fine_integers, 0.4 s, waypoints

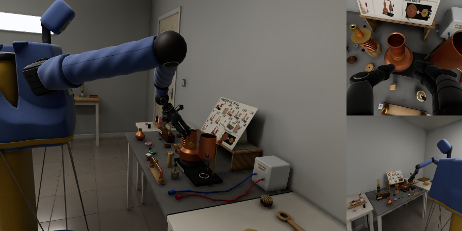R 775 -130 238, 58 10 -81, 15 -99 -2, 45, tips 0 -35 176, 15 33 178, -15 33 178. Base. Camera 253 -1334 656, 34 91 -23, 94 -34 7
77542,-13024,23841,-29198,-2129,-9543,4538,0,-3458,17645,1517,3333,17781,-1517,3327,17808,0,0,0

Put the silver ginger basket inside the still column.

74006,-17519,20013,-30614,-1191,-5269,2855,0,-2826,17642,1517,2710,17783,-1517,2704,17809,-8,-51,0
